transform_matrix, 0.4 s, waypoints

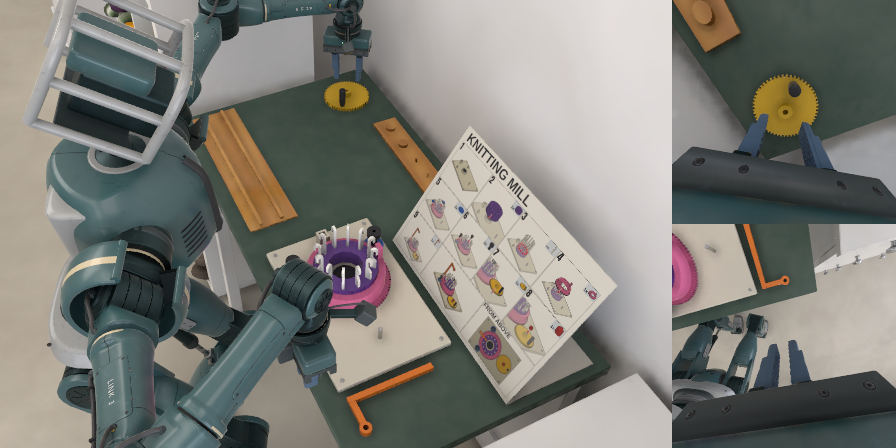R 312 -307 220, 0 0 -100, 37 -93 0, 14. L 422 622 72, 1 0 -100, -97 26 -1, 44. Base. Camera 334 -840 1143, 3 67 -74, 100 -4 0
right matrix: 0.931 0.365 -0.004 0.312 0.365 -0.931 0.002 -0.307 -0.003 -0.003 -1.000 0.220; gripper: 0.014
left matrix: -0.260 -0.965 0.010 0.422 -0.965 0.260 -0.005 0.622 0.002 -0.011 -1.000 0.072; gripper: 0.044
base: 0.000 0.000 0.000

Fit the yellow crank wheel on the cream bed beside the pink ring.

right matrix: 0.931 0.365 -0.005 0.312 0.365 -0.931 0.001 -0.307 -0.004 -0.003 -1.000 0.220
left matrix: -0.288 -0.958 0.010 0.421 -0.958 0.288 0.001 0.620 -0.003 -0.009 -1.000 0.023
